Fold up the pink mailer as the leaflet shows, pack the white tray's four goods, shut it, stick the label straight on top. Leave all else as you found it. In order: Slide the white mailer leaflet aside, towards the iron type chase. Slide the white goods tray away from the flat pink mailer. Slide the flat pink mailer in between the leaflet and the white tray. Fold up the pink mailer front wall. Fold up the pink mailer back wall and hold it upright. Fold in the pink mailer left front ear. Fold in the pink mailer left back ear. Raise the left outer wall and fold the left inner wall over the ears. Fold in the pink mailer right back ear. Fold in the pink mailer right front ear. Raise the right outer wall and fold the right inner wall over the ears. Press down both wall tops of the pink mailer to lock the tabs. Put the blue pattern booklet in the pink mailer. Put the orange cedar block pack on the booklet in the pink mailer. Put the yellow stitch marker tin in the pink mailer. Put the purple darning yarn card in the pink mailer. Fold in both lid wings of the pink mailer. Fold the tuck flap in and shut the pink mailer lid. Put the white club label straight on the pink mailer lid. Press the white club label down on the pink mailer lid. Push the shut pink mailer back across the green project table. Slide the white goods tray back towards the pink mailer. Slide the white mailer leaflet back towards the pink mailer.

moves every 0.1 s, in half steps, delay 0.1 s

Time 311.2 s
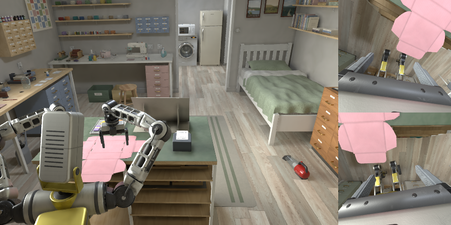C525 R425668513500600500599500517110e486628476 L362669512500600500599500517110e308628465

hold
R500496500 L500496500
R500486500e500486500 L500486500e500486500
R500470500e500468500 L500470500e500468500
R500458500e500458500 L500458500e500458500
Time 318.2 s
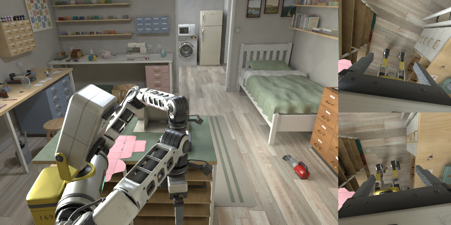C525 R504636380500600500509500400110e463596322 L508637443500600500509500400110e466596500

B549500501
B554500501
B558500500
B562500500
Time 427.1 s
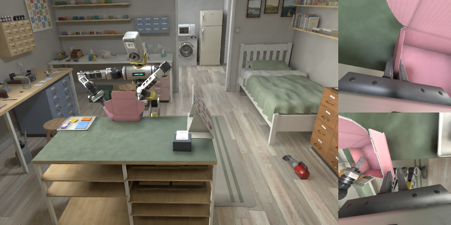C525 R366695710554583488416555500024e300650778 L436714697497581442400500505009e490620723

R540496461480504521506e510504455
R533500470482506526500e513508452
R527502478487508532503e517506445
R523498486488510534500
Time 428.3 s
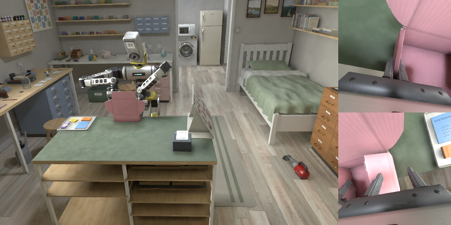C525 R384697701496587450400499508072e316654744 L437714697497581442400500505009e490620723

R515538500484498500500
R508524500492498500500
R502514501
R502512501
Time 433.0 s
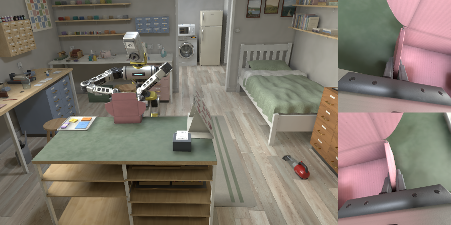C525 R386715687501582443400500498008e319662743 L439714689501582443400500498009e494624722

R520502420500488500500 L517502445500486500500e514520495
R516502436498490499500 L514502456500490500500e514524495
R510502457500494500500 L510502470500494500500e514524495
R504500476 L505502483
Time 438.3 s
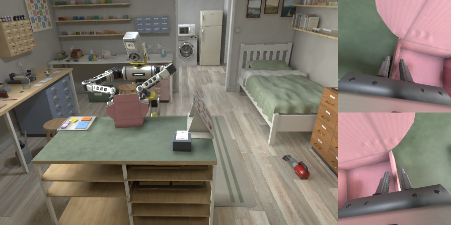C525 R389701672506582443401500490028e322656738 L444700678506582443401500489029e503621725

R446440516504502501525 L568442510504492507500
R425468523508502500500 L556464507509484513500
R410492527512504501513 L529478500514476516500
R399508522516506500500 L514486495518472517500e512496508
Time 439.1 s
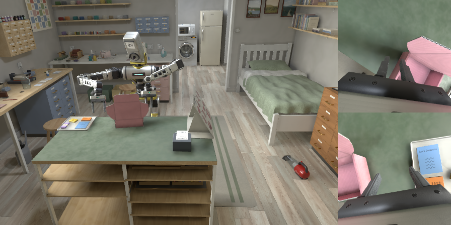C525 R351697678502591459400501496086e306651758 L457687678502592462412483456030e518618732

R398532486518506503509 L512486495516472519500
R398532486518506503500 L509484496517472519500
R402532485516506500504e501496498 L509484496517472519500
R422526489512504501500 L509484496516472519500
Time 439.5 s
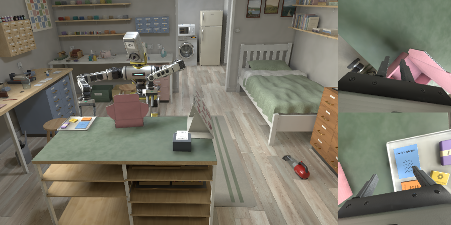C525 R329704676501596472400501501099e306651760 L459683677495596473426478436030e520620733

R446516491508502502500 L510484494516472519500
R474510497506502502500 L510482494516472519500
L509484496516472519500
R500500500 L507484496516474519500
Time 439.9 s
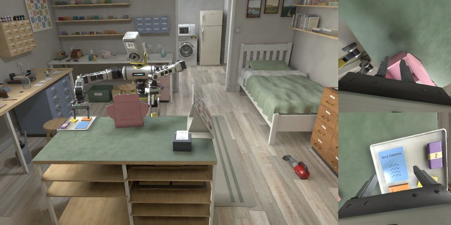C525 R321706675500597476400500502099e306651758 L461680676486597483445478419030e523621734

L507482496516472519500
L508482494516472519500
L508482494517472519500
L508482494517472519500
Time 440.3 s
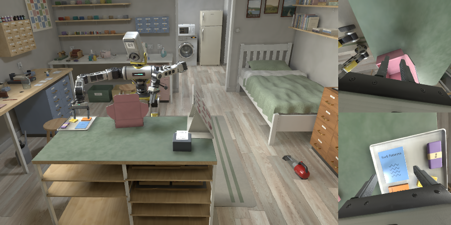C525 R321706675499597476400500502099e306651758 L463676675474596491467482407030e525623734

L508482494516472519500
L508482494516472519500e509500507
L508482494516472519500
L508480494516472519500
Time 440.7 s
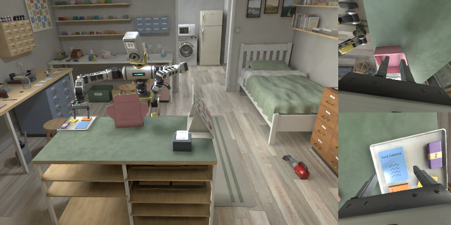C525 R321706675499597476400500502099e306651758 L465671674462592495489491401030e527624736

L507484491516474519500
L497494474514476516500
L485506456513478514500
L479516455508486508500
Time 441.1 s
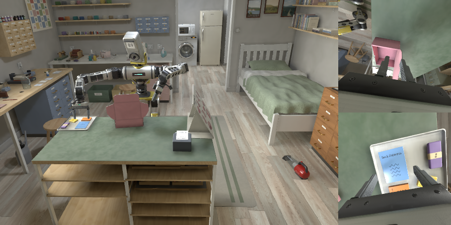C525 R321706675499597476400500502099e306651758 L464670668451587498509502400030e525627733

L481518464
L487512478
L494506490
hold
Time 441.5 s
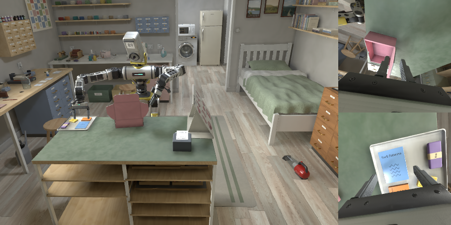C525 R321706675499597476400500502099e306651758 L461673663450587498511503401030e520629729

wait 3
L500498500
hold
L500498500
hold
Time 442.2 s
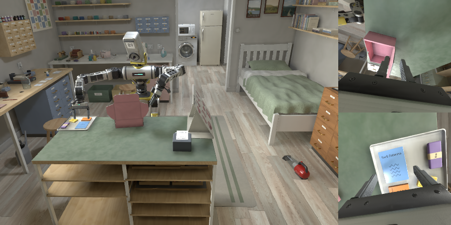C525 R321706675499597476400500502099e306651758 L461672663450587497511503401030e520629729

hold
hold
R501512496
R502526492
R503536488500498500500
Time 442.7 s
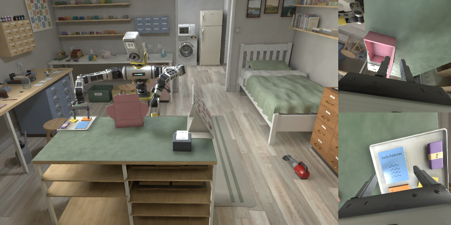C525 R322709674499597476400500502099e307652757 L461672663450587497511503401030e520629729

R503540488
R503536490
R500528494
R499522496
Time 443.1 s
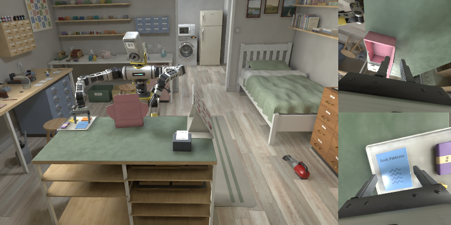C525 R322716672500597476400500501099e308654755 L461672663450587497511503401030e520629729

R501516496
R501508496
hold
hold
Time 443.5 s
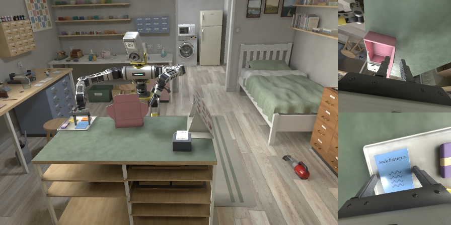C525 R322719671500597476400500501099e309655754 L461672663450587497511503401030e520629729

R500500500500500500497
R500500500500500500497
R500500500500500500497
hold
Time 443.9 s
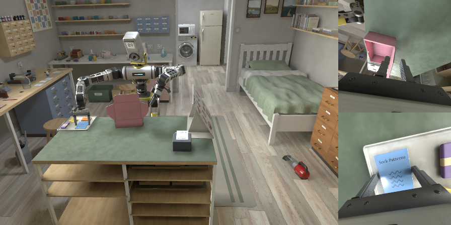C525 R322719671500597476400500501093e309655754 L461672663450587497511503401030e520629729

R500500500500500500497
hold
R500500500500500500497
hold
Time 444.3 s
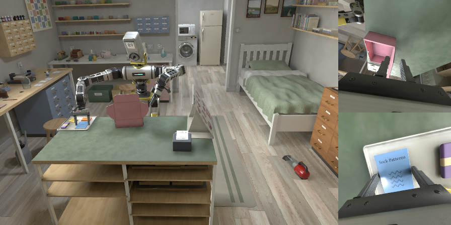C525 R322719671500597476400500501087e309655754 L461672663450587497511503401030e520629729

R500500500500500500497
hold
R500500500500500500497
hold
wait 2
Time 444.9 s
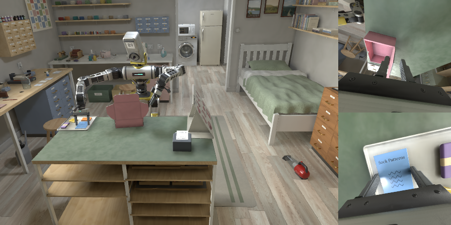C525 R322718671500597476400500501085e309655754 L461672663450587497511503401030e520629729

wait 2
R500486500
R502470501
R510458503
R520454503500498500497
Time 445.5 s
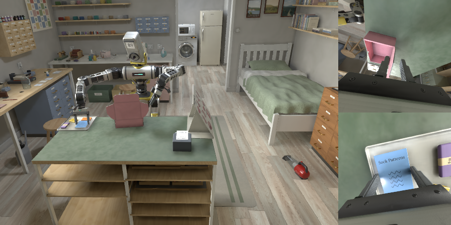C525 R323714671500597476400500501085e308653755 L461672663450587497511503401030e520629729

R542460505500498500497
R562468507500496500497
R580472510500496500497
R590472510500496500497
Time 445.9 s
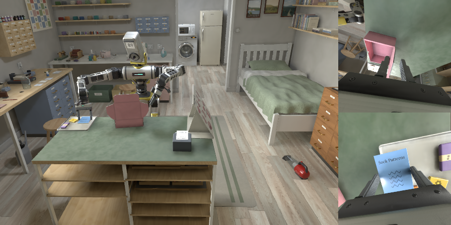C525 R333706673500597476400500499085e309652753 L461672663450587497511503401030e520629729

R596472512500494500497
R599472511500494500497
R599474511501496498497e524488465
R599478511501496498497
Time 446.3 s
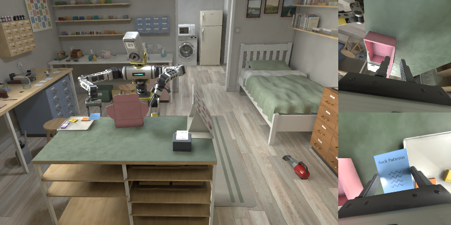C525 R354700675501597475400499495085e313650747 L461672663450587497511503401030e520628729

R599486511500496500497
R601490509500496500497
R602494507500496500497
R602498505500498500497
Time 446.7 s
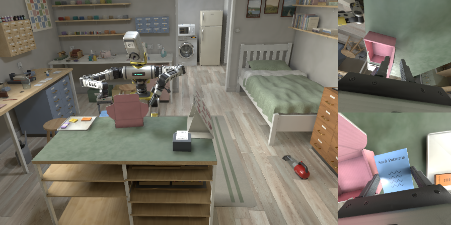C525 R376697677501597475400500493085e322649737 L461672663450587497511503401030e520628729

R602502505501498498497
R600504505501498498497
R600506505500498500497
R602506505500498500497
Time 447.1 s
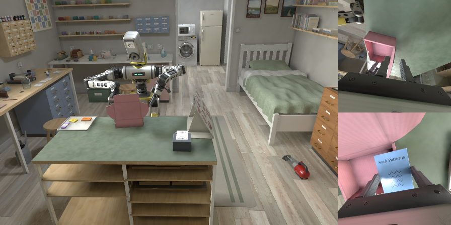C525 R398697678502597476400500491085e337650726 L461672663450587497511503401030e520628729

R602504507500498500497
R596504506500498500497
R574504504500498500497
R547502503501500498497
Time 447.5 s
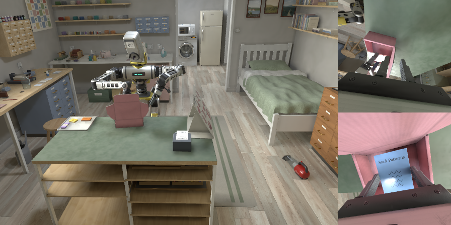C525 R419699679502597476401499490085e353650720 L461672663450587497511503401030e520628729

R522500502499500498497
R510500501498500499497
R504500501500498500497
hold
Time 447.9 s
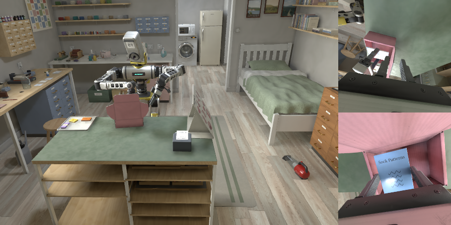C525 R424699680502597475401500490085e356650719 L461672663450587497511503401030e520628729

R498500499500500500497
hold
R501502498
R501514496500500500497
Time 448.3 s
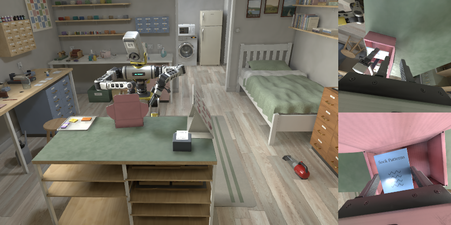C525 R424699679502597476401500490085e356650719 L461672663450587497511503401030e520628729

R502530494
R502556492
R502574492
R499570498
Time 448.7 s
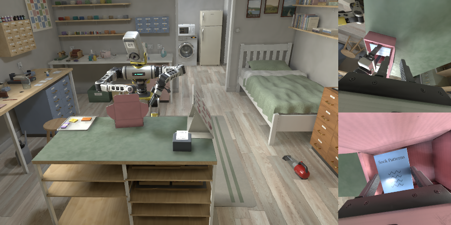C525 R425710678502597476401500490085e357656719 L461672663450587497511503401030e520628729

R498552499
R500534500500500500497
R502520501500500500509
R500508500
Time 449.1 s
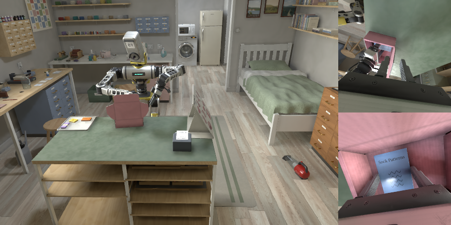C525 R425719678502597476401500490087e357660720 L461672663450587497511503401030e520628729

hold
hold
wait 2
R500482500
R500458500
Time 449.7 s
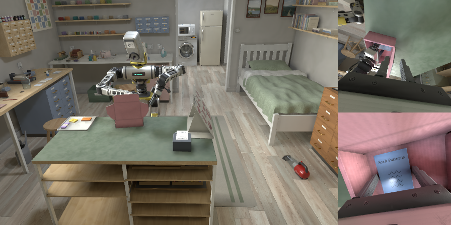C525 R424719678502597476401500490094e357660720 L461672663450587497511503401030e520628729

R499430504
R497414510
R489414516
R477424525
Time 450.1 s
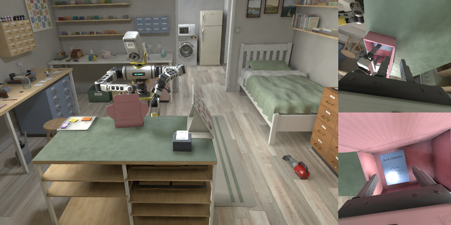C525 R423701680502597475401500490094e355651719 L461672663450587497511503401030e520628729

R452450530
R429476532500502500500
R412492534
R405496536502502501500
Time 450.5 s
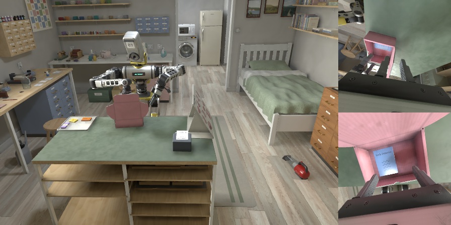C525 R409693687502597475400500490094e340648724 L461672663450587497511503401030e520628729

R404498538502502501500
R405500536
R403498535500502500500
R403498535500502500497
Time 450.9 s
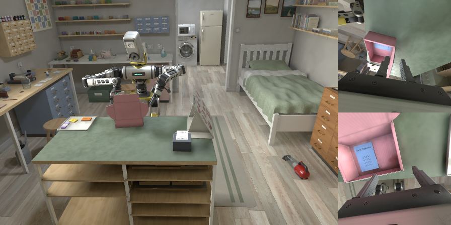C525 R388693695502597475400500492094e321648738 L461672663450587497511503401030e520628729

R403500535502502501500
R402502531502504501500
R400506524
R400512518500504500500
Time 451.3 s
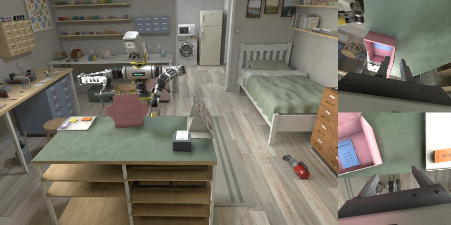C525 R367693702502597475400500494091e307648757 L461672663450587497511503401030e520628729

R400520510501506502500
R400524501501506502500
R400528493500506500500
R401530489500506500500
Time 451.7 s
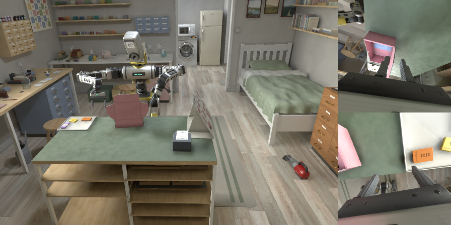C525 R348697703501597476400500497091e302649770 L461672663450587497511503401030e520628729

R402534487500506500500
R408534487500508500500
R428524489
R455514492499504502500
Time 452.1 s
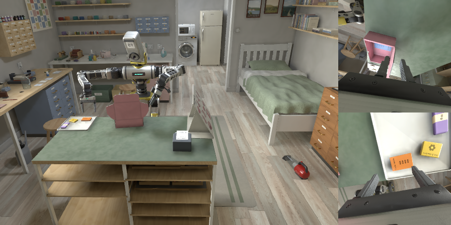C525 R326705700500597476400501502091e299648780 L461672663450587497511503401030e520628729

R476508496
R490504497
R496500499
hold
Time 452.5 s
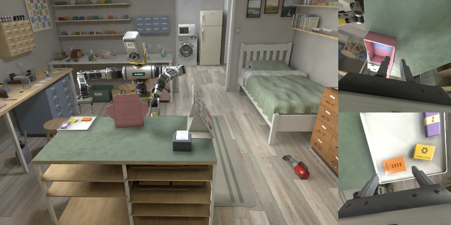C525 R322706699499597476400500503091e299648781 L461672663450587497511503401030e520628729

hold
hold
R501512496
R502526492
R501538490500498500500
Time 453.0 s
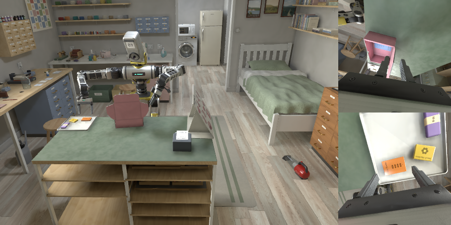C525 R322709699499597476400500503091e299649780 L461672663450587497511503401030e520628729

R501542488
R501536490
R500528494
R499520496
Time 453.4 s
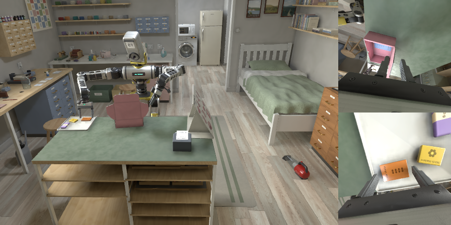C525 R323716696499597476400500503091e300651777 L461672663450587497511503401030e520628729

R499516496
hold
R500502500
R500500500500500500497
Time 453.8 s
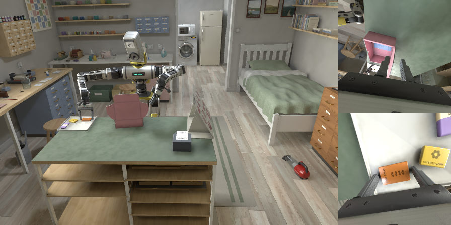C525 R323719696499597476400500502091e300651776 L461672663450587497511503401030e520628729

R500500500500500500497
R500500500500500500497
hold
R500500500500500500497
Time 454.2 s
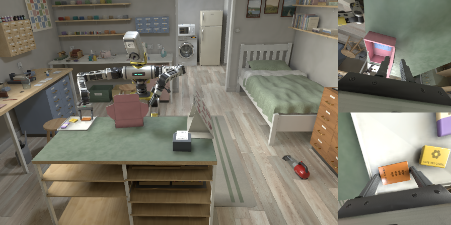C525 R323719696499597476400500502085e300651776 L461672663450587497511503401030e520628729

hold
R500500500500500500497
hold
R500500500500500500497
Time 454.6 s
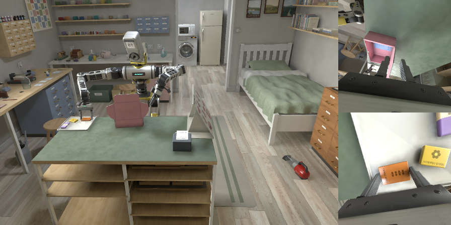C525 R323719696499597476400500502079e300651776 L461672663450587497511503401030e520628729

hold
R500500500500500500497
hold
R500500500500500500497
hold
R500500500500500500497
R500500500500500500497
R500500500500500500497
R500500500500500500497
R500500500500500500497
R500500500500500500497
R500500500500500500497
R500498500500500500497
R500484500500500500497
R500470500500500500497
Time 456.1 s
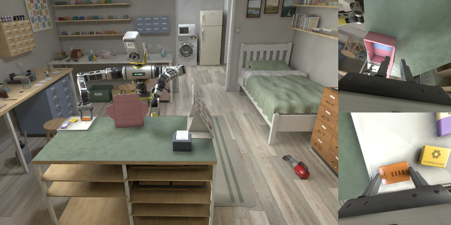C525 R323718696499597476400500502074e300651776 L461672663450587497511503401030e520628729

R509460496500500500497
R524456490500498500497
R543462481500498500497
R559470473500496500497e511498453
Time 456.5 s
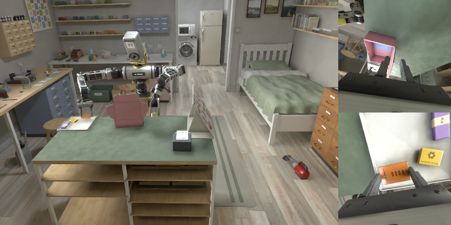C525 R326709694499597476400500502074e301651774 L461672663450587497511503401030e520628729

R576472465500496500497e516496442
R587472462500496500497e526498428
R592472461500494500497e531498426
R592472461500494500497
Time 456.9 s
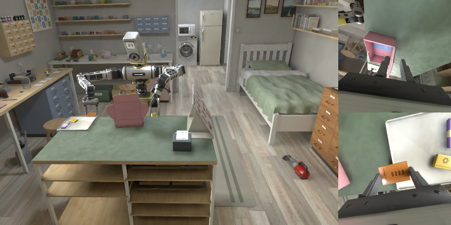C525 R343703687500597476400500499074e306650759 L461672663450587497511503401030e520628729

R594476466500494500500
R597478471500494500500
R600482476
R602488483499496498500
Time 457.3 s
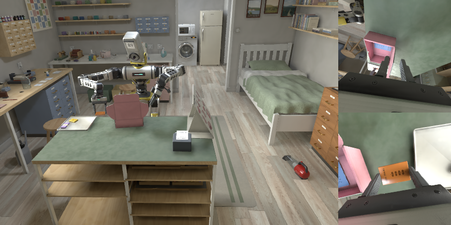C525 R364698680501597476400499494074e316649744 L461672663450587497511503401030e520629729

R603494489499496498497
R603498495
R604500500500498500500
R603504503500496500497
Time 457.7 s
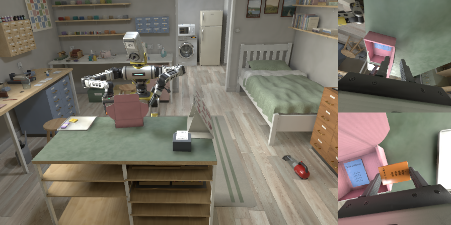C525 R386697678502597476400500492074e329650731 L461672663450587497511503401030e520629729

R602506505
R604506506
R604504506500498500500
R598504506
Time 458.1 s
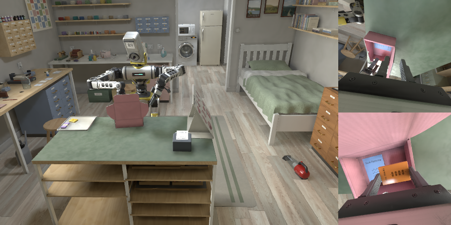C525 R409698679502597476400500491074e345650722 L461672663450587497511503401030e520629729

R574504504
R549502503
R525500501
R510500501
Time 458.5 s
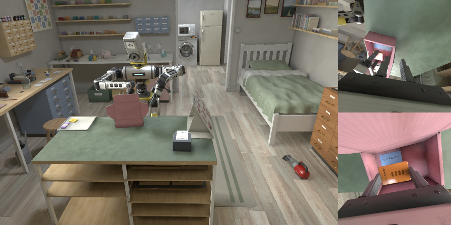C525 R424699679502597476400500490074e356650719 L461672663450587497511503401030e520629729

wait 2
R500500500
hold
R501502498
R502514494
